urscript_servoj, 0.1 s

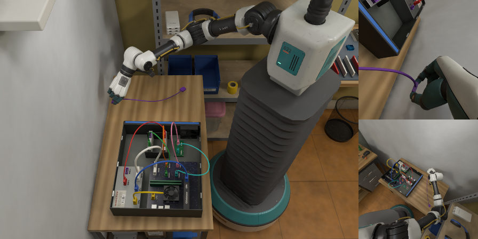R joints 3 55 88 61 -45 -53, 486 -551 153, 32 -39 -87, 78 62 1, 9, tips 14 30 124, 15 64 126, 7 45 62, -10 43 56, -22 42 51. Torso joints 445. Base. Camera 900 296 1215, -41 -43 -81, -72 70 0
servoj([0.0474, 0.9541, 1.5335, 1.0707, -0.7847, -0.9250])
rq_move(230)
set_thumb([0.014, 0.030, 0.124])
set_index([0.015, 0.064, 0.126])
set_middle([0.007, 0.045, 0.062])
set_ring([-0.010, 0.043, 0.056])
set_little([-0.022, 0.042, 0.051])
set_torso([0.445])
set_base([0.000, 0.000, 0.0000])

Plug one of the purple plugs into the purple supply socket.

servoj([0.1030, 0.9523, 1.4995, 1.0632, -0.8787, -0.8375])
rq_move(255)
set_thumb([0.016, 0.043, 0.120])
set_index([0.017, 0.051, 0.122])
set_base([0.000, 0.000, -0.0001])
